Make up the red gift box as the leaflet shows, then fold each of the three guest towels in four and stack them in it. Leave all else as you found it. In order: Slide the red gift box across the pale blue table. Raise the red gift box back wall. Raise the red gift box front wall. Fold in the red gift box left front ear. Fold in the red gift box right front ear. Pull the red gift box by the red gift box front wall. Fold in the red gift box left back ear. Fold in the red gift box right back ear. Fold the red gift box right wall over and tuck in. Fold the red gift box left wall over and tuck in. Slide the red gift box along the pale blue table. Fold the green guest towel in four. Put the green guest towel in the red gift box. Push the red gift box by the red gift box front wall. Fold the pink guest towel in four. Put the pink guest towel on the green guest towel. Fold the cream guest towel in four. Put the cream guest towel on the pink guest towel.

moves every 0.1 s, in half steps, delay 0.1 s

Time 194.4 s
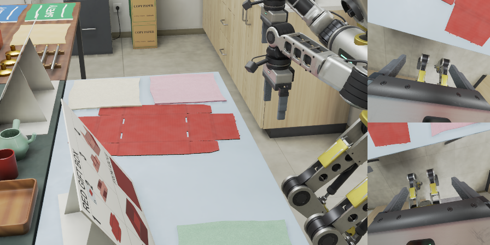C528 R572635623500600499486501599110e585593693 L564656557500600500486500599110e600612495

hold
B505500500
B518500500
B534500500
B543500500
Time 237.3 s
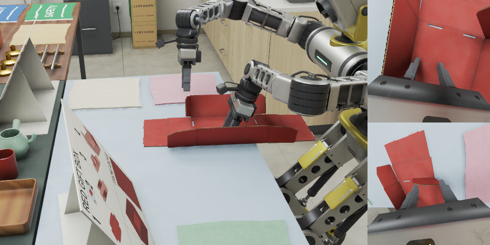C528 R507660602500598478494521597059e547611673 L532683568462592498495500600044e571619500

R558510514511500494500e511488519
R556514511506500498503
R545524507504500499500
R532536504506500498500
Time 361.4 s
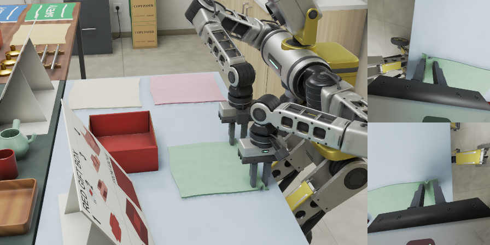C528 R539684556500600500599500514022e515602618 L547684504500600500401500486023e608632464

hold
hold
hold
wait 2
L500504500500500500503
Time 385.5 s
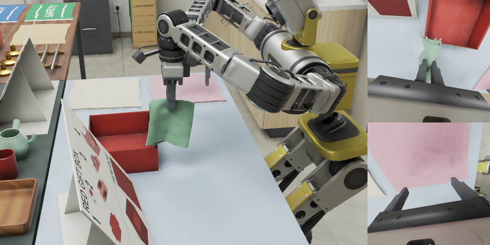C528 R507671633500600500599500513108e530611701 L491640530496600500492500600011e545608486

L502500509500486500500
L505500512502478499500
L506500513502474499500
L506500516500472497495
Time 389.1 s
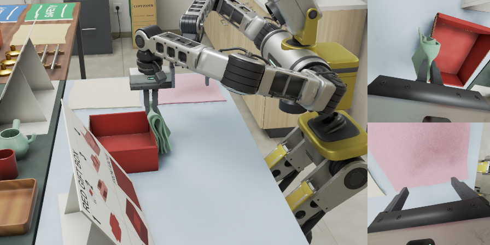C528 R507671633500600500599500513108e530611701 L475656550498600500401498486008e532606504

hold
hold
L500500500
hold
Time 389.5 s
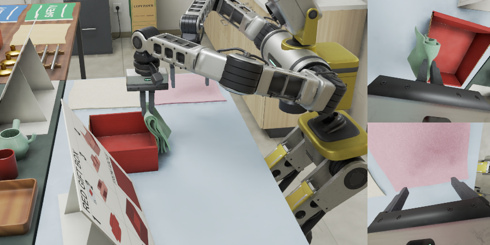C528 R507671633500600500599500513108e530611701 L474656550497600500401497486008e531606504

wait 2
L492504499
L485506497500498503500
L476510496
L468512496500500503500
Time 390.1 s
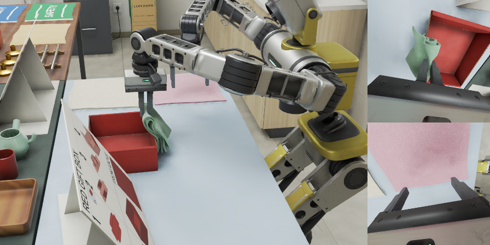C528 R507671633500600500599500513108e530611701 L472657549496600500401496486008e530608505

L465514495499500506500
L465516495
L468520496499500506500
L472524497499498506500
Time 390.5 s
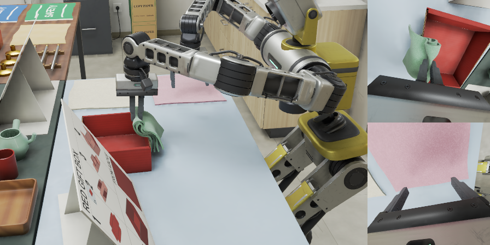C528 R507671633500600500599500513108e530611701 L465660548494600500401494486008e527610509

L476528496499498506500
L476530496499500506500
L479532497
L479532497498500504500
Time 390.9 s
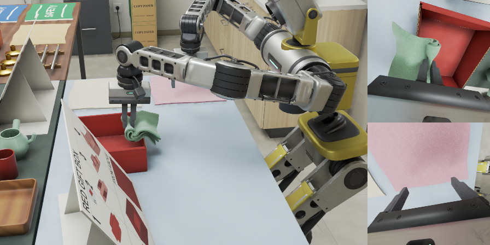C528 R507671633500600500599500513108e530611701 L459666548491600500401491486008e526614511

L479532497499500506500
L480532498500500503500
L480530498
L477530498500500503500
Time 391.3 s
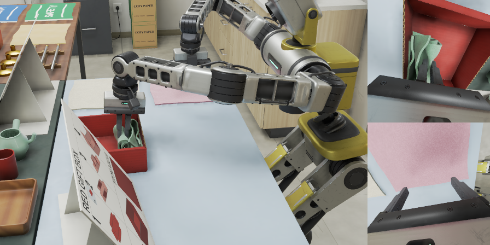C528 R507671633500600500599500513108e530611701 L455673547490599499401490486008e523618513

L473526496
L473522496500500503500
L477516498498500504500
L482512497
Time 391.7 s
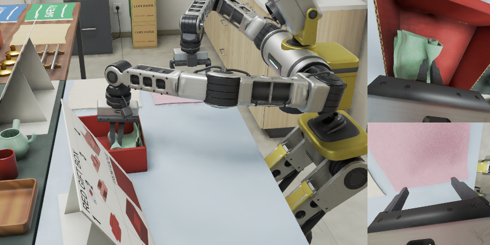C528 R507671633500600500599500513108e530611701 L449679546488599499402488487008e521622517

hold
L494502499
hold
L500502500501498502500
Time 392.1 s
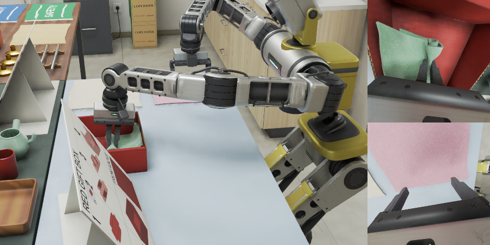C528 R507671633500600500599500513108e530611701 L448680546488599498402488487008e521623519

L500502500
hold
L497502500
L494502499500500503500
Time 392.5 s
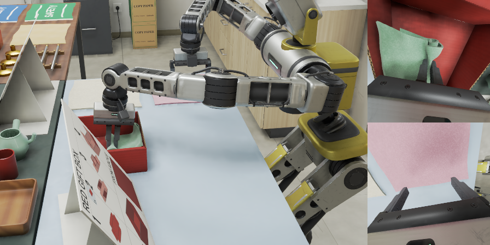C528 R507671633500600500599500513108e530611701 L448680546487599499402487486008e521623518

L489500499499500506500
L481500495499500508500
L475500495498500510500
L475498495498500510500
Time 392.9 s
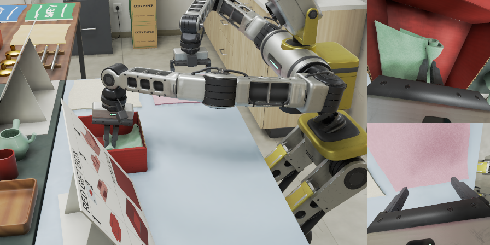C528 R507671633500600500599500513108e530611701 L444679545483599498402483486008e521623519

L476498496498500510500
L479500497498500510500
L485500497499500508500
L492500499
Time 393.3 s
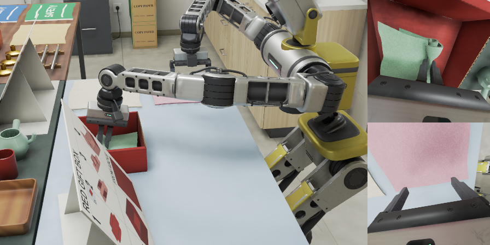C528 R507671633500600500599500513108e530611701 L440679545478597497404477487008e520624521

hold
hold
L494498499500500500520
L492498499500500500532
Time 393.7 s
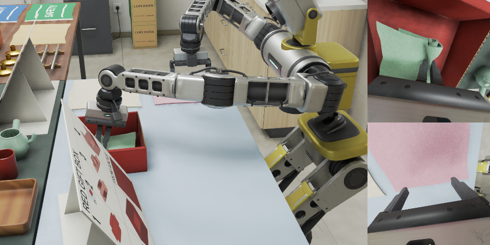C528 R507671633500600500599500513108e530611701 L440679545477597497404477486008e520624522

L490498500
L493494498
L497484500
L500472500
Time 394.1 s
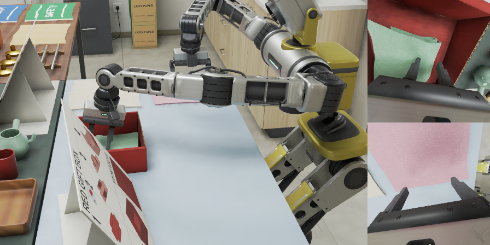C528 R507671633500600500599500513108e530611701 L438677545477597497404477486040e520624524

L506458501
L511450501
L518442503
L524444504
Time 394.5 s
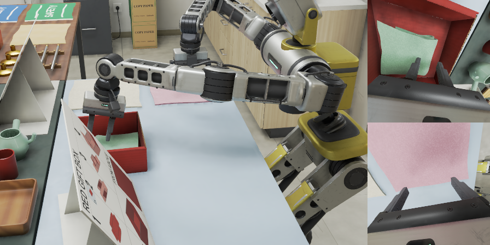C528 R507671633500600500599500513108e530611701 L441667545477597497404477487040e521618522

L523458502e515466480
L517476502
L508490501
L503498500500500500500
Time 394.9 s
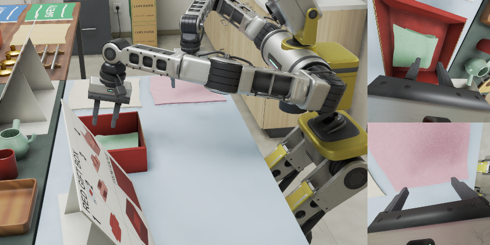C528 R507671633500600500599500513108e530611701 L444661545477597497404477486040e523613519

hold
hold
L513500503500500497500
L528500505502498493500
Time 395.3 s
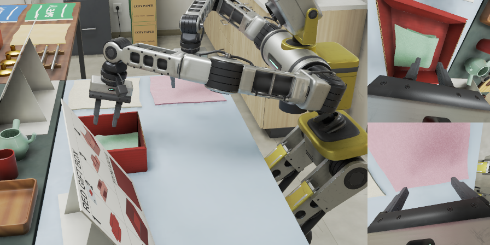C528 R507671633500600500599500513108e530611701 L445660545477597497404477486040e524613518

L545500507502498490500
L556502508501498486500
L561502511502498483500
L563502510503498485500
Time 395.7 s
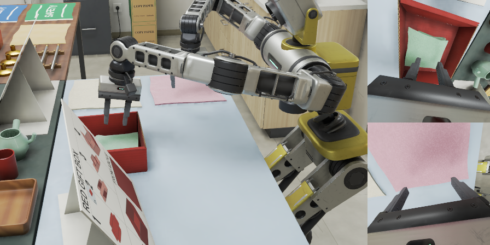C528 R507671633500600500599500513108e530611701 L455661547485599498402485485040e526610512

L562504509503498485500
L556508508503498485500
L538526508501500489500
L519544505501500492500
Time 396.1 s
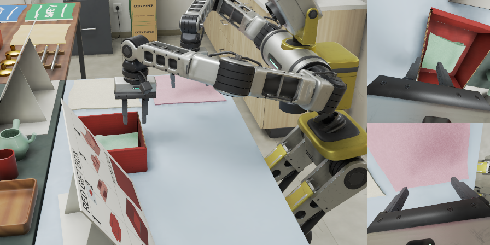C528 R507671633500600500599500513108e530611701 L467662549496600500401496483040e528610507

L507546502501500494500
L503534500502500496500
L503518500500500497500
hold
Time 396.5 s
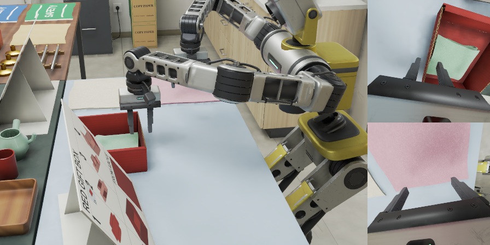C528 R507671633500600500599500513108e530611701 L469671549500600500401500483040e527614506

hold
hold
L511500501
L524500504
